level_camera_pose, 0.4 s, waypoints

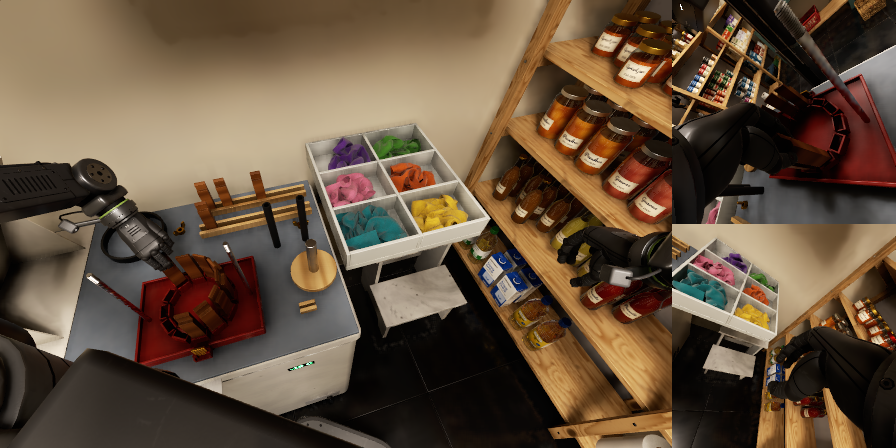R 367 417 231, -1 100 0, 13 1 99, 26, tips 13 20 105, 19 59 105, 5 59 105, -8 34 56, -18 32 50. L -369 564 332, 11 99 8, -73 2 69, 9, tips 12 -27 104, 19 -49 106, 6 -48 106, -8 -36 47, -18 -35 42. Base. Head 17 52. Camera 719, 0 79 61, 100 0 0
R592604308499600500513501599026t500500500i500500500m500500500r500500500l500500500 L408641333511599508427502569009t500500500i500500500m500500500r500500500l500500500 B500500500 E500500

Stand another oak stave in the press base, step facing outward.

R592604308499600500513501599027m500499500 L408642333511599508428502569000t501486496i500506498m499508497 E499500
